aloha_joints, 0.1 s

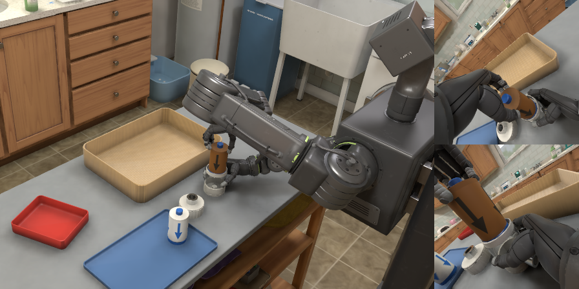R joints 32 33 -68 90 77 2 46, 503 26 847, 0 96 -28, 100 0 0, 57, tips 13 5 104, 18 74 106, 3 75 105, -10 76 102, -23 73 92. L joints 108 16 -121 111 60 -71 115, 504 21 965, 0 -1 -100, -98 -18 0, 45, tips 13 -9 105, 18 -66 105, 3 -67 105, -11 -60 102, -23 -60 92. Torso joints 741. Base. Camera -212 1010 1800, 49 -67 -56, -76 -64 11
[1.893, 0.281, -2.111, 1.931, 1.039, -1.235, 2.001, 0.56, 0.013, -0.009, 0.105, 0.018, -0.066, 0.105, 0.003, -0.067, 0.105, -0.011, -0.060, 0.102, -0.023, -0.060, 0.092, 0.550, 0.582, -1.188, 1.571, 1.345, 0.029, 0.801, 0.71, 0.013, 0.005, 0.104, 0.018, 0.074, 0.106, 0.003, 0.075, 0.105, -0.010, 0.076, 0.102, -0.023, 0.073, 0.092, 0.741, 0.000, 0.000, 0.000]

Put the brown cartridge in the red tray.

[1.997, 0.375, -2.114, 1.962, 1.122, -1.202, 1.897, 0.37, 0.015, -0.046, 0.094, 0.017, -0.046, 0.101, 0.004, -0.053, 0.103, -0.010, -0.058, 0.101, -0.023, -0.061, 0.092, 0.550, 0.580, -1.188, 1.569, 1.347, 0.029, 0.801, 0.52, 0.015, 0.044, 0.095, 0.017, 0.056, 0.104, 0.004, 0.065, 0.104, -0.010, 0.071, 0.103, -0.022, 0.071, 0.092, 0.741, 0.000, 0.000, 0.000]
